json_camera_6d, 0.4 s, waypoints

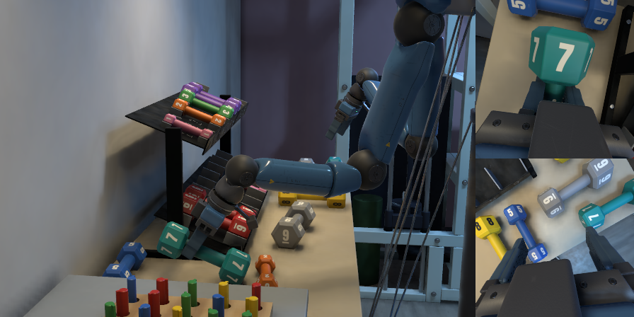R 346 -89 2238, -41 81 42, 50 -18 85, 94. L -110 211 1469, -53 81 23, 10 -21 97, 31. Base. Camera 587, 0 -98 -21
{"right": {"position": [0.346, -0.089, 2.238], "rotation": [-0.764, -0.557, 0.327, 0.497, -0.183, 0.849], "gripper": 0.094}, "left": {"position": [-0.110, 0.211, 1.469], "rotation": [-0.839, -0.543, -0.030, 0.098, -0.205, 0.974], "gripper": 0.031}, "base": [0.000, 0.000, 0.000]}

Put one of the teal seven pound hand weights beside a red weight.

{"right": {"position": [0.349, -0.089, 2.239], "rotation": [-0.762, -0.559, 0.327, 0.497, -0.179, 0.849], "gripper": 0.094}, "left": {"position": [-0.041, 0.131, 1.446], "rotation": [-0.585, -0.803, -0.111, 0.094, -0.204, 0.974], "gripper": 0.021}, "base": [0.000, 0.000, 0.000]}
